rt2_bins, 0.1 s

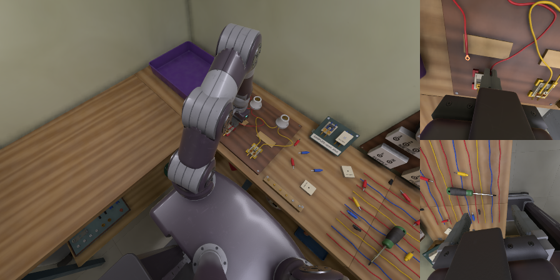R 347 -428 171, 1 0 -100, -99 -13 -1, 94. L 413 302 32, 0 0 -100, -2 -100 0, 3. Base. Camera -12 46 742, 34 34 -88, 71 -70 0

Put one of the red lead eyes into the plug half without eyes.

0 128 128 128 128 128 128 0 128 128 127 129 128 128 254 128 128 128
